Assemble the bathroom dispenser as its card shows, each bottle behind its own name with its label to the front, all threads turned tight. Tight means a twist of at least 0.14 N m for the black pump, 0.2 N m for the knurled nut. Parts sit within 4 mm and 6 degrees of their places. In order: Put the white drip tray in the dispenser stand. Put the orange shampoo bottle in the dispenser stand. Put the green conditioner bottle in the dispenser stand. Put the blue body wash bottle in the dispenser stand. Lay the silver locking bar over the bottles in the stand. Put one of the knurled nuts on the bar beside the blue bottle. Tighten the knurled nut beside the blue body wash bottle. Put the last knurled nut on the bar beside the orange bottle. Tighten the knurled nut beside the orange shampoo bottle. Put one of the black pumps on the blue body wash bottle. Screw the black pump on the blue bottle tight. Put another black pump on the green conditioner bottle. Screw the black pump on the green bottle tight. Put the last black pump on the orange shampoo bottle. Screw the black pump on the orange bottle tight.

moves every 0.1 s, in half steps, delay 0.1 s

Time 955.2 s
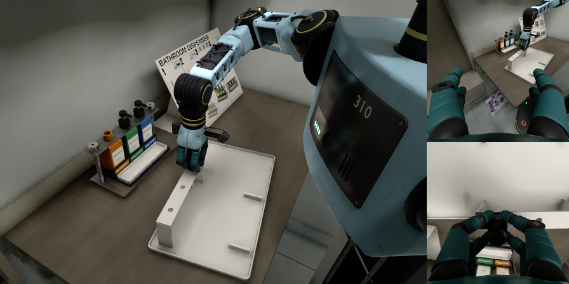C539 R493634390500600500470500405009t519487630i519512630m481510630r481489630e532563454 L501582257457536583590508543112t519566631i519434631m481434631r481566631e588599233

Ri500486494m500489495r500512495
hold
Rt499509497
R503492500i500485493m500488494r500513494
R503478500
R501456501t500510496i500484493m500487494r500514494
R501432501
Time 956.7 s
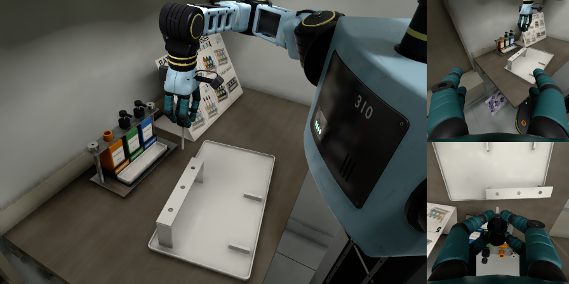C539 R484597392500600500467500406008t519487630i519512630m481508629r481491630e529555454 L501582257457536583590508543112t519566631i519434631m481434631r481566631e588599233

R354482540500514500500e429506459
R353486541500514503500
R353490541502514504500
R354492540502514504500
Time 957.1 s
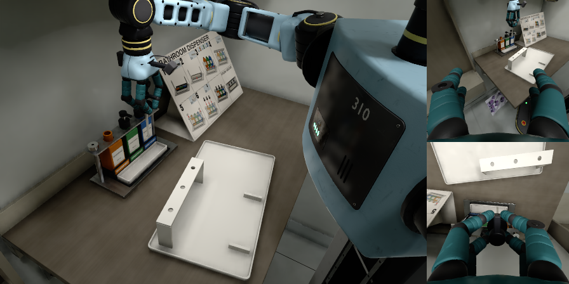C539 R460594398501600499460499408008t519487630i519512630m481508629r481491630e518556448 L501582257457536583590508543112t519566631i519434631m481434631r481566631e588600233

R364496538503512503500
R382494533503510503500
R413500526
R448514515502504504500
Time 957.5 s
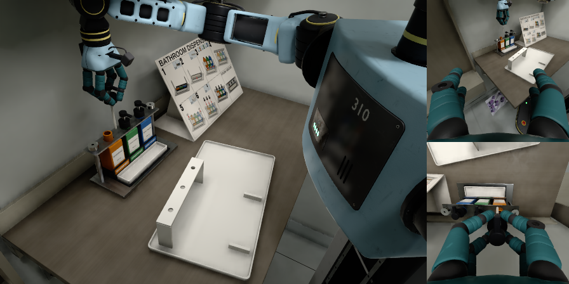C539 R438593404502600499455500411008t519487630i519512630m481508629r481491630e506556438 L501582257457536583590508543112t519566631i519434631m481434631r481566631e588600233

R476520508
hold
R500508503
Rt499511495i501482491m501489495r501513494
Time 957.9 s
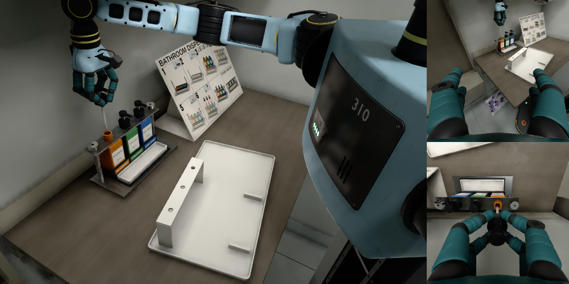C539 R433595405500600499454500411008t519487630i519512630m481508629r481491630e503556434 L501582257457536583590508543112t519566631i519434631m481434631r481566631e588600233

hold
hold
R500514500500500500500
R499530499499498499500
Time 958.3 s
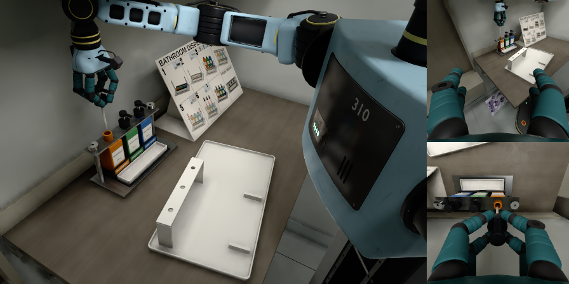C539 R433596405500600499454500411008t519487630i519512630m481508630r481491630e503557434 L501582257457536583590508543112t519566631i519434631m481434631r481566631e588600233

R499554499
R500570500
R503582500
R504584501
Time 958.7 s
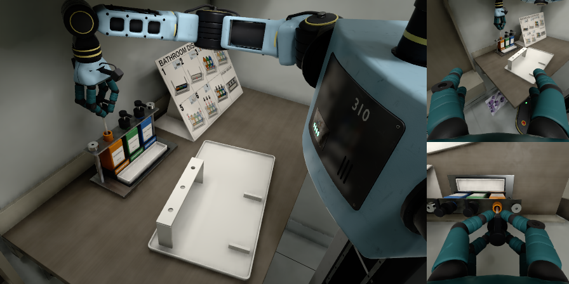C539 R433605405501600499454500411008t519487630i519512630m481508630r481491630e503559434 L501582257457536583590508543112t519566631i519434631m481434631r481566631e588600233

R504574501
R501558501e503514497
R503536500
hold
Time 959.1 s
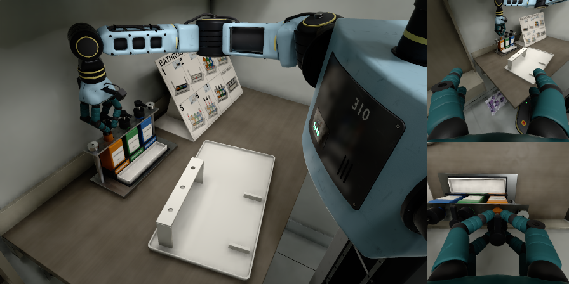C539 R433616405501600499454500411008t519487630i519512630m481508630r481491630e504564433 L501582257457536583590508543112t519566631i519434631m481434631r481566631e588600233

hold
hold
Ri501481490m501489494r501512494
hold
R501500501
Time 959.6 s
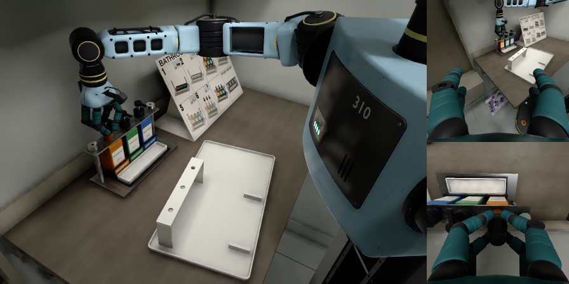C539 R433618405501600499454499411008t519487630i519512630m481508630r481491630e504564434 L501582257457536583590508543112t519566631i519434631m481434631r481566631e588599233

R503504503499500499500i501481490m501489495r501512494
R503508503
R503512503499500499500
R503512500
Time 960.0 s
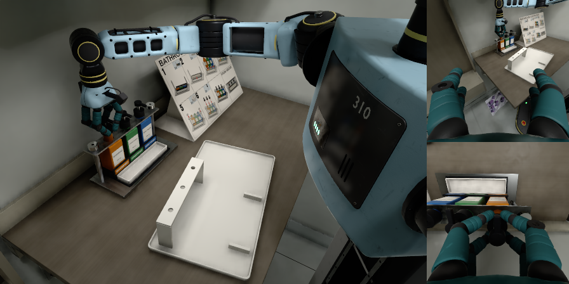C539 R433619406501600498454499411008t519487630i519511630m481508629r481491629e504564433 L501582257457536583590508543112t519566631i519434631m481434631r481566631e588599233

R503512500i501481491m501489495r501512495
R503512500
R503512500
R503510500
